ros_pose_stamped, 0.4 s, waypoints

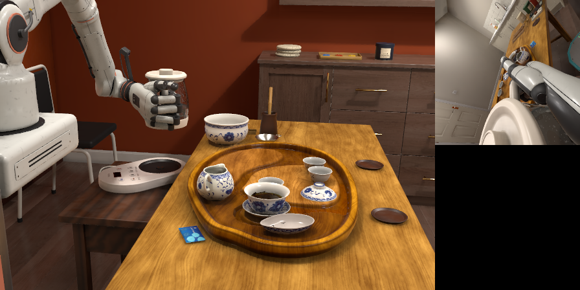R 608 -276 197, 23 -97 -4, -94 -21 -26, 0, tips 92 135 113, 31 60 81, 7 66 84, -18 76 95, -41 66 99. Camera -830 -568 517, 94 14 -30, 15 -99 1
pose: {position: {x: 0.6081, y: -0.2763, z: 0.1972}, orientation: {x: 0.503, y: -0.518, z: 0.596, w: 0.352}}
gripper: {position: 0.0000}
thumb: {thumb_x: 0.0924, thumb_y: 0.1353, thumb_z: 0.1130}
index: {index_x: 0.0311, index_y: 0.0596, index_z: 0.0815}
middle: {middle_x: 0.0070, middle_y: 0.0663, middle_z: 0.0844}
ring: {ring_x: -0.0178, ring_y: 0.0757, ring_z: 0.0953}
little: {little_x: -0.0410, little_y: 0.0658, little_z: 0.0994}

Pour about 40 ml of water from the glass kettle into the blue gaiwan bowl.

pose: {position: {x: 0.5175, y: -0.3090, z: 0.2128}, orientation: {x: 0.482, y: -0.552, z: 0.573, w: 0.367}}
thumb: {thumb_x: 0.0918, thumb_y: 0.1356, thumb_z: 0.1128}
index: {index_x: 0.0320, index_y: 0.0626, index_z: 0.0805}
middle: {middle_x: 0.0070, middle_y: 0.0669, middle_z: 0.0835}
ring: {ring_x: -0.0178, ring_y: 0.0756, ring_z: 0.0936}
little: {little_x: -0.0411, little_y: 0.0658, little_z: 0.0987}
